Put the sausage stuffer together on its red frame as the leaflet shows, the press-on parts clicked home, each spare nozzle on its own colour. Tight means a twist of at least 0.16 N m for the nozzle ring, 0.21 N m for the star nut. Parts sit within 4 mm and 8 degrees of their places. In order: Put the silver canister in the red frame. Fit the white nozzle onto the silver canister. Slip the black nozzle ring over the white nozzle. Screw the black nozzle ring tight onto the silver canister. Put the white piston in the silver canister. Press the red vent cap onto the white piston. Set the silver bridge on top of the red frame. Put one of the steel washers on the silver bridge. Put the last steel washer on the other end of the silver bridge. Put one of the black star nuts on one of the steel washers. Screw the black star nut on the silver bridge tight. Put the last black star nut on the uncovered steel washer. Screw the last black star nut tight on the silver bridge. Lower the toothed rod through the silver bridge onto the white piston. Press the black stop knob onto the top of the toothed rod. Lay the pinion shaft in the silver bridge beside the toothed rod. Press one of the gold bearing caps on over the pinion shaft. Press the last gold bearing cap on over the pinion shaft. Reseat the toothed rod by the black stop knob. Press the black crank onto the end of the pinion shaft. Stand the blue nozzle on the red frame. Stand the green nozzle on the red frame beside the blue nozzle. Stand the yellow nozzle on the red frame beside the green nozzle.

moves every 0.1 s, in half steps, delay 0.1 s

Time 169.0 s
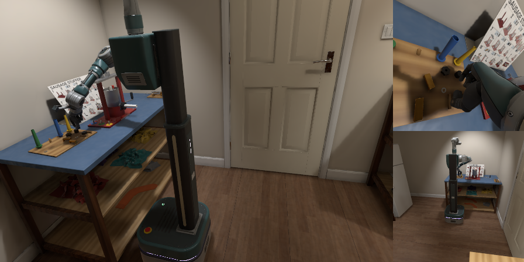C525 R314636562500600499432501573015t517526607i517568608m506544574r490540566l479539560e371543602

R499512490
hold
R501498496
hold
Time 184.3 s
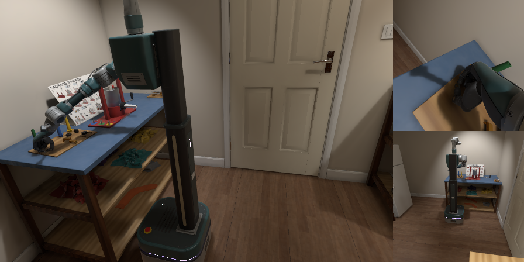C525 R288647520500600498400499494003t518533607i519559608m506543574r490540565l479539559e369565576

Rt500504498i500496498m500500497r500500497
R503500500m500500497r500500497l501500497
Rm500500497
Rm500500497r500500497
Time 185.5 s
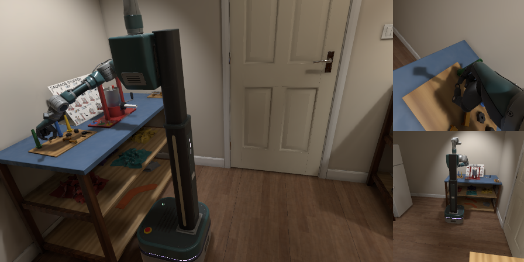C525 R293633531499600498400499497003t517533606i518559607m507545565r490541558l479541552e371560591

R539436586500508500500
R538436587500508497500
R538436587500506497500
R536434586501504499500e547452575
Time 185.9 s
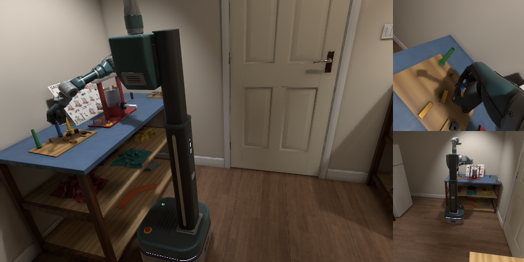C525 R301619550499600498400499502003t517533606i518559607m507545565r490542557l479541552e378552610

R537434585501506499500e552450570
R537434585501506499500e559456566
R537434585499506499500e563460562
R535432585499506499500e567460557
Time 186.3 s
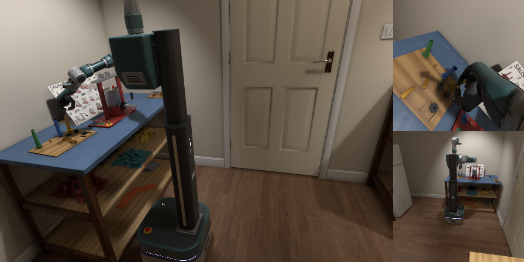C525 R308605569499600499400499506003t517533606i518559607m507545565r490543557l479541552e389543625

R536434583e564460549
R536432583501504499500
R537434585501506499500
R537432585500506500500
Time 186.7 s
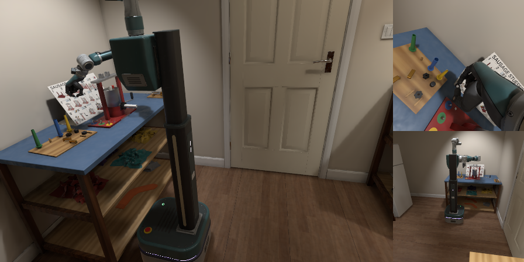C525 R316591587499600499400499510003t517533606i518559607m507545565r490543557l479541552e404534637

R537436585500506500500
R539436586501506499500e571476525
R538438587501506499500
R539442589500506500500
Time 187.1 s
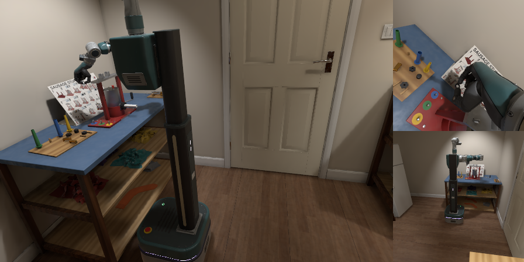C525 R324577606498600499401499514003t517533606i518559607m507545565r490543557l479541552e420529643

R540450590500506500500
R543452593501506499500
R545460594501506499500
R545470597500506500500
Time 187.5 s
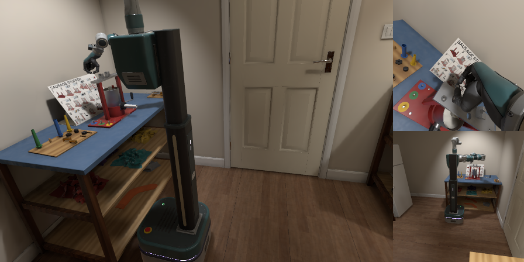C525 R332567626498600500402499518003t517533606i518559607m507545565r490543557l479541552e435527647

R548482600500506500500
R550496600500508500500
R552510599501508499500
R550522594501508499500
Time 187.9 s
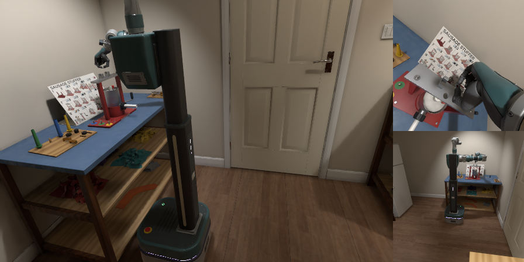C525 R342564648498600499403498523003t517533606i518559607m507545565r490543557l479541552e447528647

R547530589500506500500
R542530575500506500500
R533526555
R521516532503504500500
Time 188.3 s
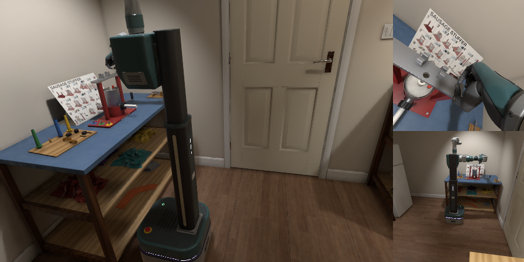C525 R351570666498600499404499528003t517533606i518559607m507545565r490543557l479541552e456529647

hold
hold
R501498496
hold
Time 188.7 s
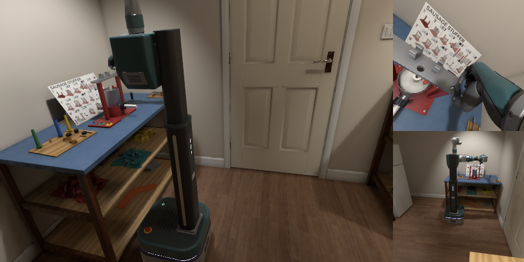C525 R353572669498600500404498529003t517533606i518559607m507545565r490543557l479541552e458529646

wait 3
R501498496
hold
hold
R503498497
hold
R501502496497500500500
R499506496496500499500
R499508496496500499500
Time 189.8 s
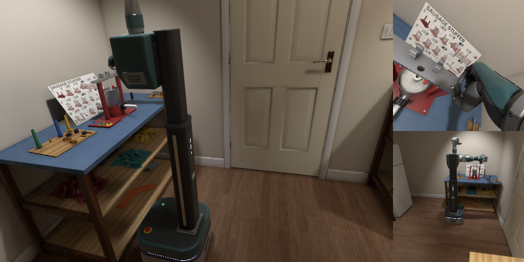C525 R353572669498600500404499529003t517533606i518559607m507545565r490543557l479541552e458529646

R499508496
R501508496
R503508497
R503508497
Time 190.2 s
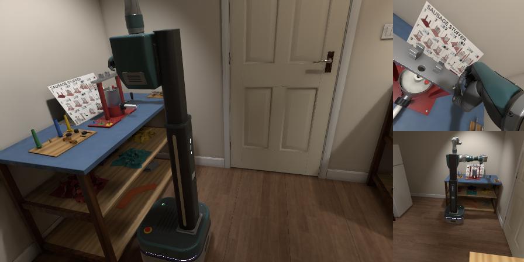C525 R352574669499600498404500529003t517533606i518559607m507545565r490543557l479541552e457530646

R500508497
R500508497
R501508496
R503508497
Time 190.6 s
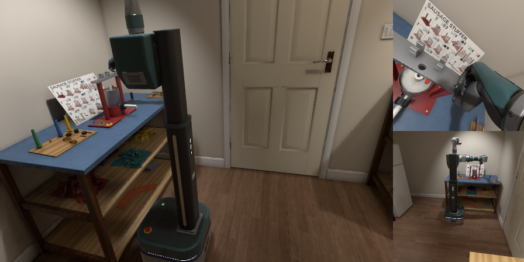C525 R352576669499600498404500529003t517533606i518559607m507545565r490543557l479541552e457530646

R503506497
hold
R501500496
hold
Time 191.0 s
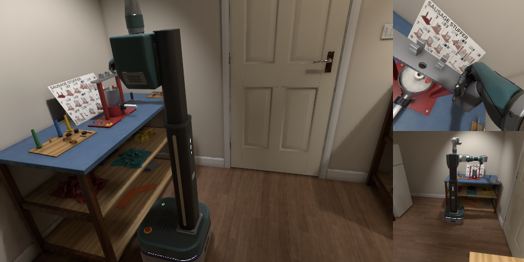C525 R352578669499600498404500529003t517533606i518559607m507545565r490543557l479541552e457530646

hold
Rt500503499i501497499
Rt500501500i500499500
Rt500499500i500501500
